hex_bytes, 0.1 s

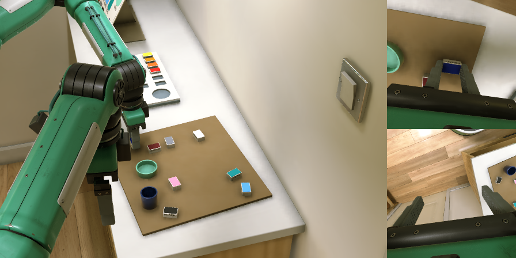R -150 646 651, 0 100 0, -13 0 99, 110. L -172 946 1153, 0 100 0, -35 0 94, 33. Camera 974, -1 62 79, 100 1 0

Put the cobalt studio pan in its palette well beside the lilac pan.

8008008008008008000007EF8357837FF8017D6C5B
